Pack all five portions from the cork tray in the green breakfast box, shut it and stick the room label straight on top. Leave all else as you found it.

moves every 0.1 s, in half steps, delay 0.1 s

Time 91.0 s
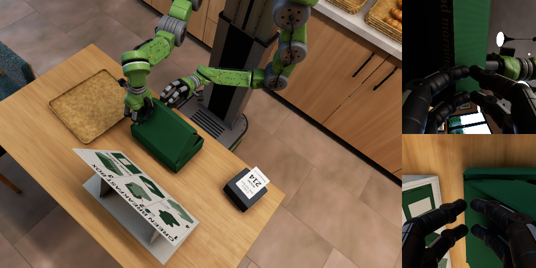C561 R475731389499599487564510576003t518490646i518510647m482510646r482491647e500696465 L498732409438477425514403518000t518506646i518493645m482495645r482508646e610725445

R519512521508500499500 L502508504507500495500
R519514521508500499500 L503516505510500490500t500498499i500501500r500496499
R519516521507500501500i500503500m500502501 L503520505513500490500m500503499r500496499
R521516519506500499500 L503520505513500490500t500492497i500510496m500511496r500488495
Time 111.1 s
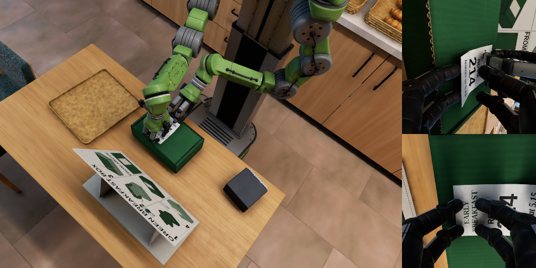C561 R491749381499600499566501575013t519486647i518515648m482515648r482485647e516698453 L507746399448561441459421454019t518518646i518482647m482482647r482517646e614721431

Rt500495501r500496501 L505500506
Ri500498499m500499499 L505500506m500501500
Rm500498499r500497501 L507500508
L507500508
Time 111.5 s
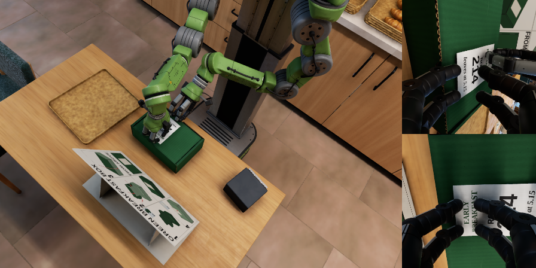C561 R491749381500600499566501575011t519486647i518514647m482515647r482485647e516698454 L508746401448561441459421454019t518518646i518482647m482482647r482517646e616721431

Rr500497502 L507500508
Rt500495502r500497502 L506500509
Rm500499500r500498502 L506500509
L507500508
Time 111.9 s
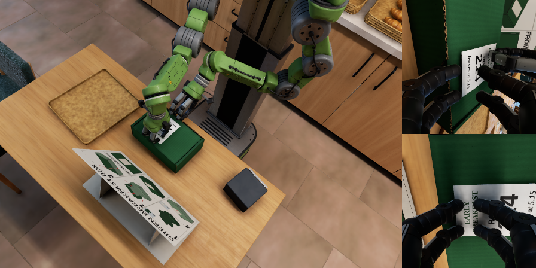C561 R491749381499600499567501575011t519486646i518513647m482513647r482486646e516698454 L509746403448561441459421454019t518518646i518482647m482483647r482517646e617720430

Ri500499500 L507500508
L510496513499500502500
Rt500495502r500498502 L515492516
L522482524499500502500
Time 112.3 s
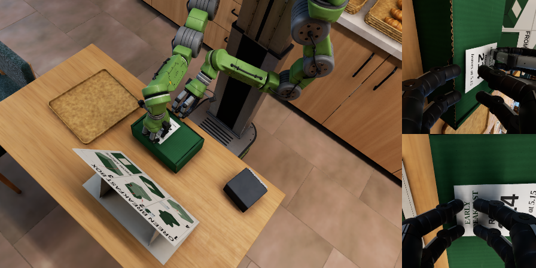C561 R491749381499600499567501575010t519487646i518513647m482513647r482486646e516698454 L512745406447561440460420455019t518518646i518482647m482483647r482517646e619720429

L524472531
Rr500498502 L517480520
Rt500496502 L505492506
hold
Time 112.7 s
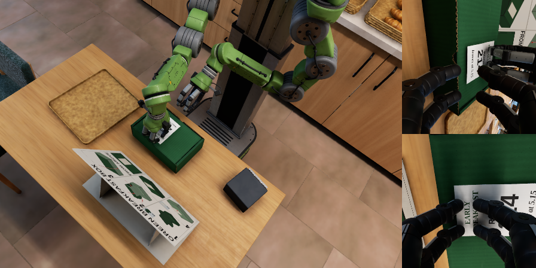C561 R491749381499600499567501575010t519486646i518513647m482513647r482486647e516698454 L516741410447560440460420455019t518518646i518482647m482483647r482517646e621719427

hold
R502498507t499493502i500503500m500503500r500495502 L526482509504498498500t500503501i500497500m500497500r500503501
R504482511t499488502i500506500m500506500r500491502 L554462515508494499500t500509501i500491500m500491500r500509501
R518478523t500490501i500506500m500506500r500491501 L565460494518488499500t500512500i500487500m500487500r500513500
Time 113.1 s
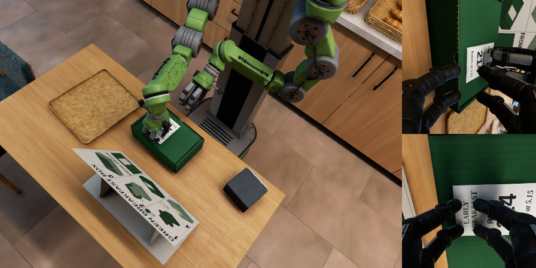C561 R491748382500600500566500575015t518482648i518514647m482514647r482484648e516698454 L520738411448562441460421453022t518519647i518481647m482481647r482518647e623718426

R534484538t500499499r500497499 L570468467527482498500
R542494547t501504498r500501498 L574472456531478499500
R541500546 L574474448531478499500t500502500
R526510532 L573474447530478497500e530488563
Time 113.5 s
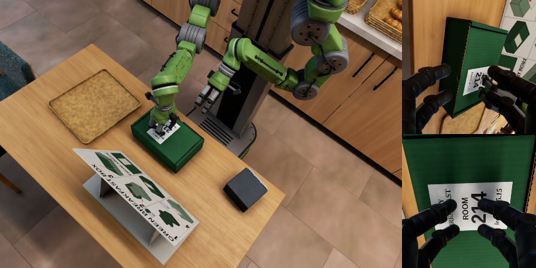C561 R498746389500600500566500575023t518479647i518519647m482519647r482480647e519700460 L535732404456574449467434433044t518530646i518470647m482470647r482530647e633714427

R509518514t500501500 L567476451527480498500e510492570
R500524503e500504500 L540484470517488498500e497498548
R500524500 L513494490
R500516503
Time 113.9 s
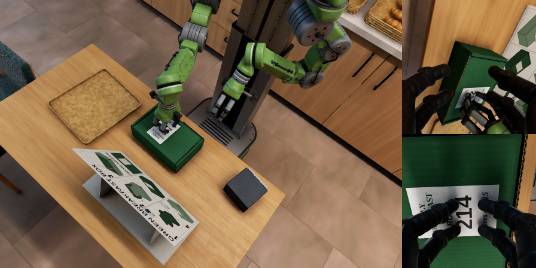C561 R500749392500600500566500575021t519482646i518519647m482519647r482481646e521702464 L547728396462582457474446420045t518530647i518469647m482469647r482530647e637712440

hold
hold
R502478504t500495501i500504500m500504500r500495501
R501446506t500488501i500511500m500511500r500488501
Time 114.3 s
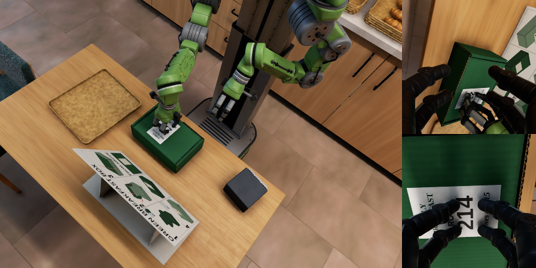C561 R500749392499600500566501575021t519481646i518519647m482519646r482481646e521702465 L547728396462582457474446420045t518530647i518469647m482469647r482530647e637712440

R489420512t500488500i500512500m500512500r500488500
R475420529499504502500t500492500i500508500m500508500r500492500
R457436550496510502500i500504500
R441456568496512502500
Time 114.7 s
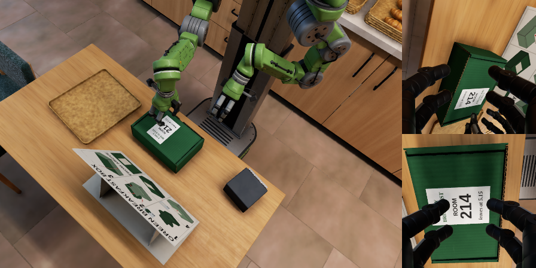C561 R497736395499600499567501574044t519470647i518529647m482529647r482470647e521695466 L546728396462582457474446420045t518530647i518469647m482469647r482530647e636712440

R432466577496514505500
R429466577496514505500
R429466577496514505500
R436470572496512505500e494498531 Le500498500
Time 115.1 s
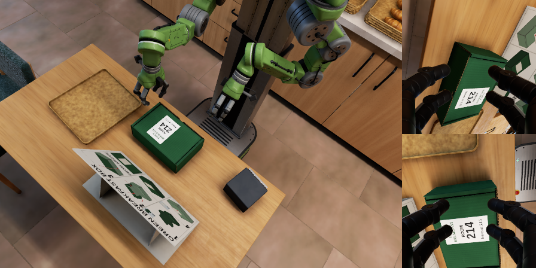C561 R483727410496600495574506567045t519469647i518531647m482530647r482470647e520692476 L546728396462582457474446420045t518530647i518469647m482469647r482530647e636712440

R461482545499508502500e497502518
R485494516e499498504
Re500498500
hold
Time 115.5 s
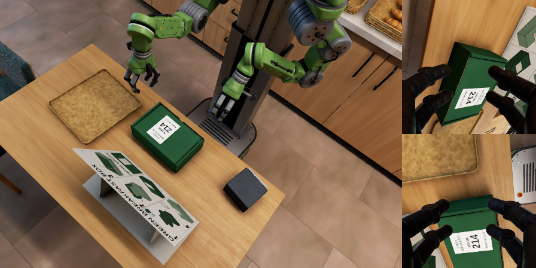C561 R474723420495600493578508562045t519469647i518531647m482530647r482470647e519692481 L546728396462582457474446420045t518530647i518469647m482469647r482530647e637711440

hold
hold
hold
hold
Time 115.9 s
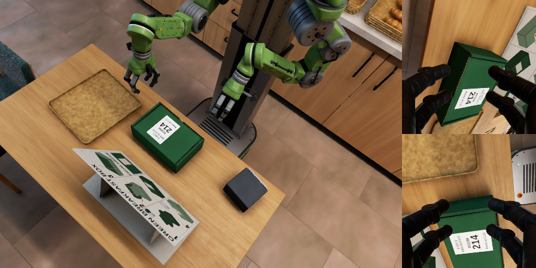C561 R474723420495600494578508562045t519469647i518531647m482530647r482470647e519692481 L546728396462582457474446420045t518530647i518469647m482469647r482530647e637711440

hold
hold
hold
hold
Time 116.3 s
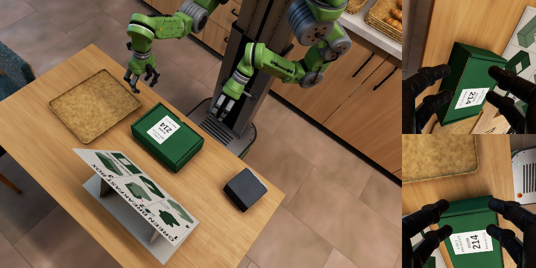C561 R474723420495600494578508562045t519469647i518531647m482530647r482470647e519692481 L546728396462582457474446420045t518530647i518469647m482469647r482530647e637711440

done
